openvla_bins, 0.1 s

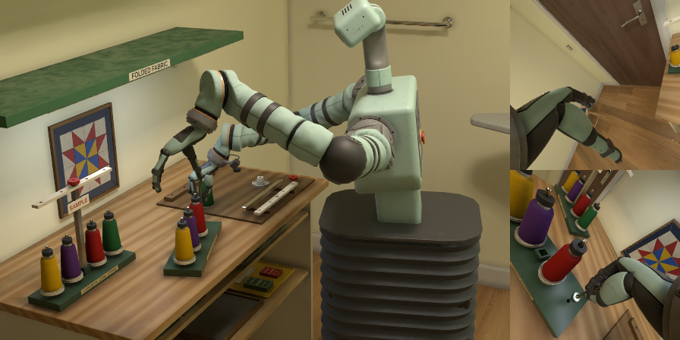R -153 83 2223, 3 94 35, -99 7 -9, 0, tips 13 33 104, 18 43 104, 4 46 105. L -155 21 1566, 3 94 35, 84 -21 50, 81, tips 13 10 103, 18 -89 104, 3 -90 105. Base. Camera 948, -3 -94 -34

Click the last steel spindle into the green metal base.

128 130 128 128 129 126 0 128 128 128 128 128 128 128 128 128 128 128 128 128 128 128 255 128 128 128 128 128 128 128 128 128 128 128 128
